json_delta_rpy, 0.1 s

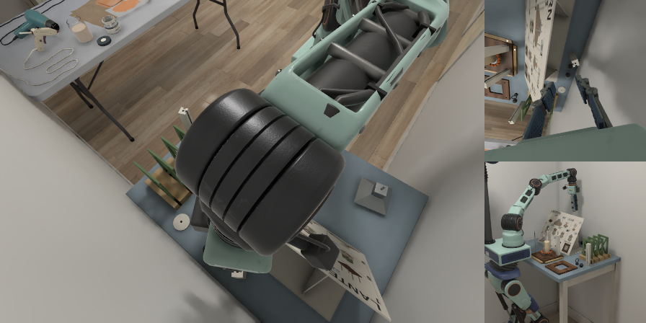R 662 138 305, 5 -12 -99, 86 51 -1, 50. Base. Camera 692 203 698, -33 -33 -88, -63 78 -6

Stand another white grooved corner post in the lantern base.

{"arm": {"position": {"x": 8.1, "y": 4.4, "z": -20.8}, "rotation": {"roll": 0.2, "pitch": 0.2, "yaw": 0.9}}}
